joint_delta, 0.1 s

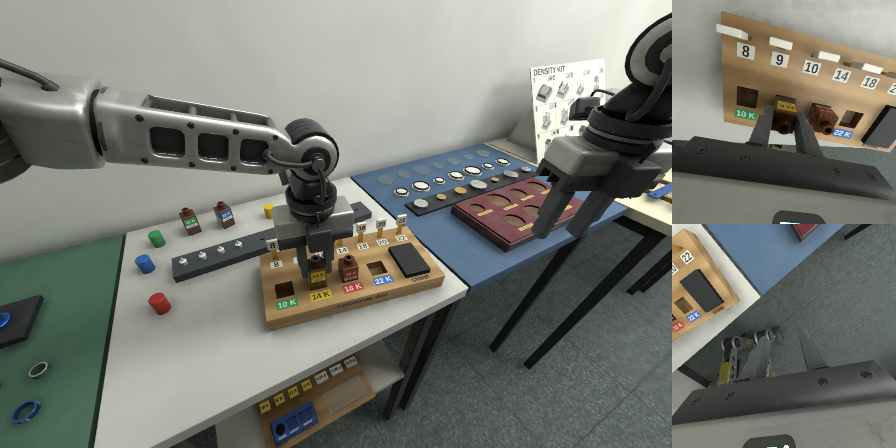R joints 127 66 -115 108 -74 94 39, 400 -322 1002, 0 0 -100, 0 -100 0, 40. L joints 104 14 -110 91 -76 74 86, 439 18 893, 0 0 -100, 25 -97 0, 29. Torso joints 356. Base. Camera 126 -3 1240, 78 -3 -63, -4 -100 0

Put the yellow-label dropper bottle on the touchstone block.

L494499496499495494501496 B500500500
